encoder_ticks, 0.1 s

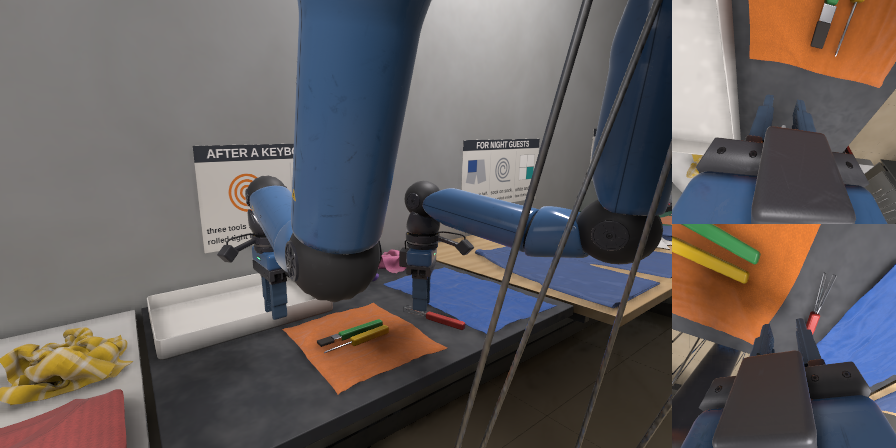R joints -13 -4 104 0 -101 -24, 406 -141 65, 0 1 -100, 60 -80 0, 34. L joints -8 11 91 0 -102 -82, 503 156 91, 0 0 -100, -100 0 0, 30. Torso joints 767. Base. Camera -127 381 388, 84 -50 -20, -51 -86 -4
1903,2008,3233,2052,904,1773,34,1957,2179,3082,2049,883,1115,30,767,0,0,2048

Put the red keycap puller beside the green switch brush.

1939,1993,3249,2046,902,1835,34,1957,2179,3082,2049,883,1115,30,767,0,0,2048
